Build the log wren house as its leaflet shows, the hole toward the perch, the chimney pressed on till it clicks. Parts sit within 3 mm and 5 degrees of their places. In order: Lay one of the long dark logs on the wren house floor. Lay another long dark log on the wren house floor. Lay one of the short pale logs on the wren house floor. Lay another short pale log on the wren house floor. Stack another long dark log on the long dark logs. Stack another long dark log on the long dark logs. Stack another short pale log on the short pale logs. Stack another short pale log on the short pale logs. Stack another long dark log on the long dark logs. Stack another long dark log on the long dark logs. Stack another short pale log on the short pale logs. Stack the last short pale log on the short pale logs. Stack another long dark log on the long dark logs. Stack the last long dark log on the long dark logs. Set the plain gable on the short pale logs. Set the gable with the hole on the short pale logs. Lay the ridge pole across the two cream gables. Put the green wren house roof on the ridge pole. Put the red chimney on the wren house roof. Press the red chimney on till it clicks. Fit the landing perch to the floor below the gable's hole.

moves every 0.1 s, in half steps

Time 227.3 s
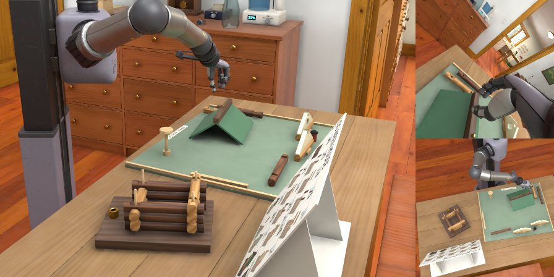C522 R511628668506599509556489582027t513520605i520559605m505559606r491534555e465557580

R514538646506472498500e587514618
R513562619506474498500e574538600
R508578579506480498500
R504580543503486497500
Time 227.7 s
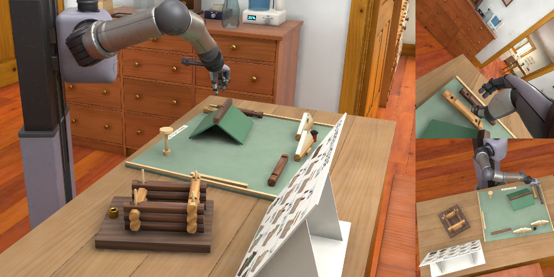C522 R512638687506599512544487589027t513520605i520559605m505559606r491534555e478561597

R501566517503492497500
R501548504
R500526503
hold
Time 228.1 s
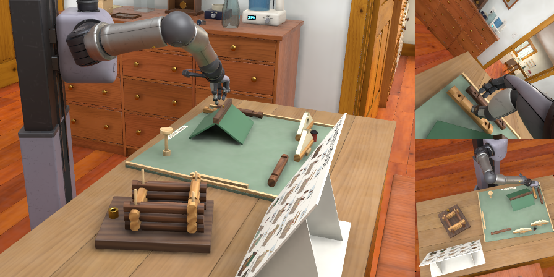C522 R513646688506599514542485590027t513520605i520559605m505559606r491534555e482569599

hold
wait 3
R499500498
hold
hold
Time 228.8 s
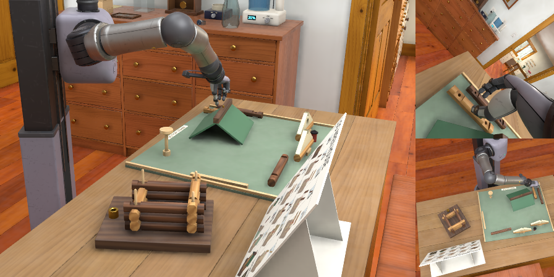C522 R513646688506599514542485590027t513520605i520559605m505559606r491534555e482570599

R498500501
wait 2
R497512503
R497526503
R497540503
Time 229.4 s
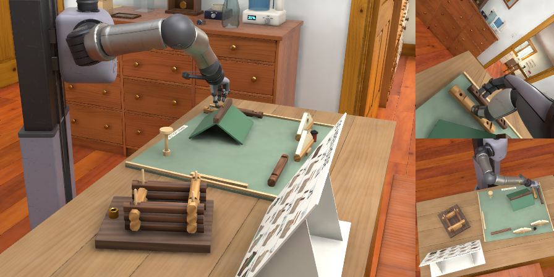C522 R512648688506599513542485590027t513520605i520559605m505559606r491534555e482572599

R500544503
R500542503499498498500
R498536501
hold
